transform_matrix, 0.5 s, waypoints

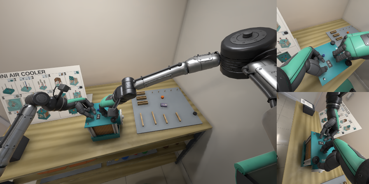R 433 36 168, 1 0 -100, 54 84 0, 38, tips 13 17 125, 24 70 125, 6 70 125, -10 40 66, -22 40 59. L 460 122 167, -36 -53 -77, -93 26 25, 6, tips 15 -32 124, 16 -61 125, 6 -44 74, -10 -40 66, -22 -39 59. Base. Head -14 41. Camera 88 -21 617, 72 -18 -67, -23 -97 0
right matrix: -0.839 0.544 0.009 0.433 0.544 0.839 -0.002 0.036 -0.009 0.003 -1.000 0.168; gripper: 0.038; thumb: 0.013 0.017 0.125; index: 0.024 0.070 0.125; middle: 0.006 0.070 0.125; ring: -0.010 0.040 0.066; little: -0.022 0.040 0.059
left matrix: -0.070 -0.931 -0.358 0.460 -0.807 0.263 -0.529 0.122 0.587 0.252 -0.770 0.167; gripper: 0.006; thumb: 0.015 -0.032 0.124; index: 0.016 -0.061 0.125; middle: 0.006 -0.044 0.074; ring: -0.010 -0.040 0.066; little: -0.022 -0.039 0.059
base: 0.000 0.000 0.000
head: -0.237 0.719

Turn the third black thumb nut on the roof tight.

right matrix: -0.838 0.546 0.004 0.422 0.546 0.838 -0.002 0.035 -0.005 0.000 -1.000 0.166; gripper: 0.023; thumb: 0.019 0.022 0.125; little: -0.021 0.040 0.059
left matrix: -0.056 -0.924 -0.379 0.458 -0.817 0.260 -0.514 0.123 0.574 0.281 -0.770 0.149; gripper: 0.022; index: 0.008 -0.094 0.125; little: -0.021 -0.039 0.059
head: -0.235 0.719
